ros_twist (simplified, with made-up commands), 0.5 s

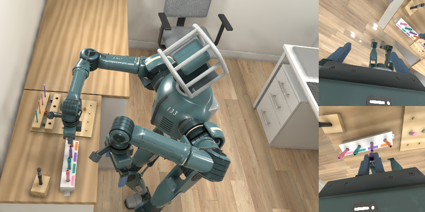R 490 -95 178, 0 0 -100, -36 -93 0, 14. L 440 253 451, 0 0 -100, 0 -100 0, 110. Base. Camera 734 791 1428, -41 -55 -72, -89 42 19

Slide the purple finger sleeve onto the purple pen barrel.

right_twist: {linear: {x: -0.012, y: 0.004, z: -0.025}, angular: {x: -0.10, y: -0.27, z: 0.02}}
right_gripper: {position: 0.000}
left_twist: {linear: {x: 0.000, y: 0.000, z: 0.000}, angular: {x: 0.00, y: 0.00, z: 0.00}}
left_gripper: {position: 0.110}
cmd_vel: {linear: {x: 0.000, y: 0.000}, angular: {z: 0.000}}
